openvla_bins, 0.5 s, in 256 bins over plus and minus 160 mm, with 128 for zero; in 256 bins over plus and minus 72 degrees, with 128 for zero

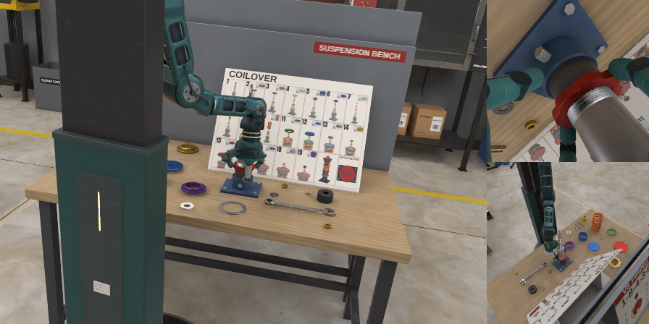R 4 30 1567, -13 61 78, -5 -79 61, 74, tips 0 -34 150, 44 26 152, -44 25 152. Base. Camera 692, 9 -92 -37

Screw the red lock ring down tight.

113 125 133 120 208 160 102 128 128 128 128 128 128 128 128 128 128 128 128
